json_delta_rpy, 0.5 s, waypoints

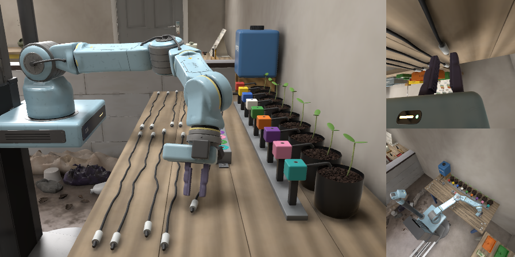R 540 -491 35, -9 -46 -88, 98 -18 -1, 19. Base. Camera 529 -1087 359, 0 95 -31, 100 0 -1

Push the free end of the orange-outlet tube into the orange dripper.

{"arm": {"position": {"x": 0.4, "y": -0.3, "z": -19.9}, "rotation": {"roll": 0.0, "pitch": 0.0, "yaw": 0.3}}}
